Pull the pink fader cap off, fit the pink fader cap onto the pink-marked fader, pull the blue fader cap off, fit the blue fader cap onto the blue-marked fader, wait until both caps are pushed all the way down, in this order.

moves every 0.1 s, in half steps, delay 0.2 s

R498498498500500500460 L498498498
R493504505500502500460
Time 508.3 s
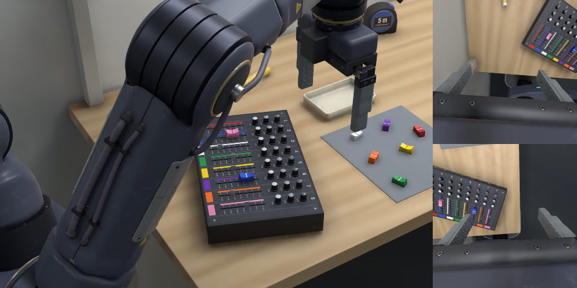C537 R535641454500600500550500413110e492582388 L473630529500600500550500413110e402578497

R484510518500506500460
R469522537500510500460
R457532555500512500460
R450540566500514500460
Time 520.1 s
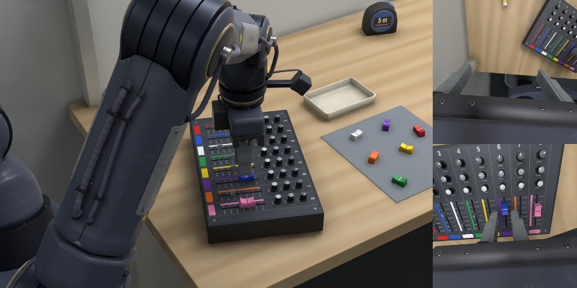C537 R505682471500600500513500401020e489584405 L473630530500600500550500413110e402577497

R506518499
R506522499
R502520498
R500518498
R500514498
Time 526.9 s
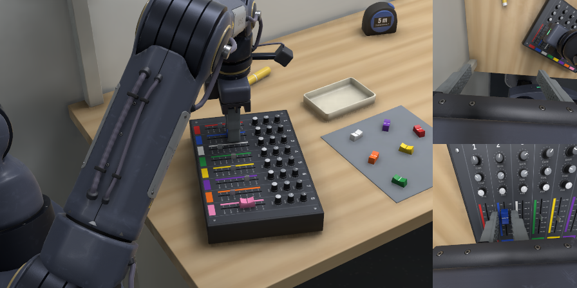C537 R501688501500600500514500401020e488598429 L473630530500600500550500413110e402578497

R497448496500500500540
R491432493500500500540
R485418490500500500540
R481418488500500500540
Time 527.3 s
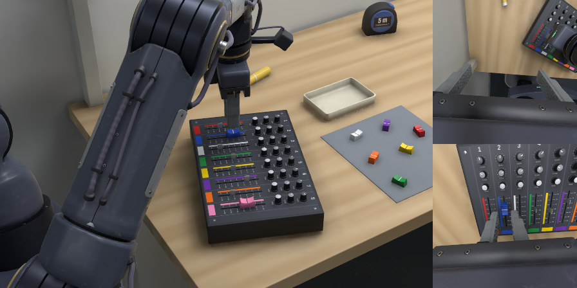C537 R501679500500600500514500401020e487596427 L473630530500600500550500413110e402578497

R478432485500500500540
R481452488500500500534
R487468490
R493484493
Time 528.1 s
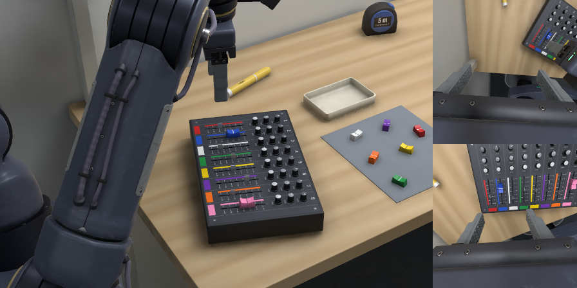C537 R495661498500600500514500401070e482589421 L473630530500600500550500413110e402578497

hold
hold
hold
hold
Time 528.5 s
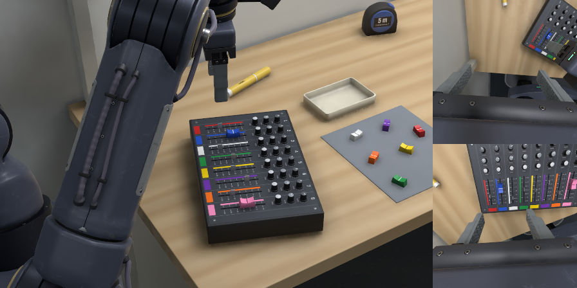C537 R495661498500600500514500401070e482589421 L473630530500600500550500413110e402578497

hold
hold
hold
hold
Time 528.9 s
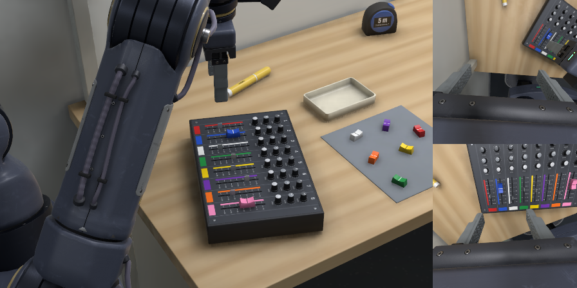C537 R495661498500600500514500401070e482589421 L473630530500600500550500413110e402578497

hold
hold
hold
hold
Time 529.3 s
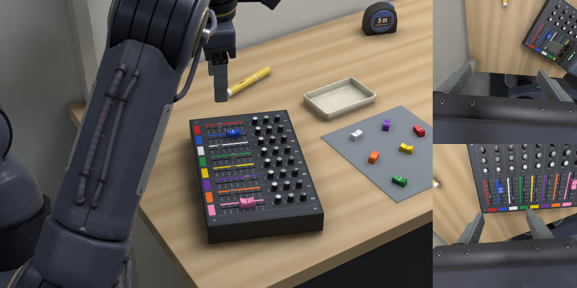C537 R495661498500600500514500401070e482589421 L473630530500600500550500413110e402578497

hold
hold
hold
hold
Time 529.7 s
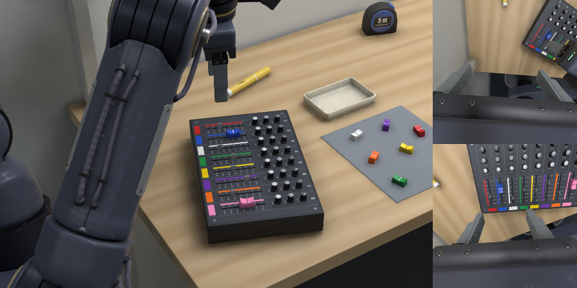C537 R495661498500600500514500401070e482589421 L473630530500600500550500413110e402578497

done
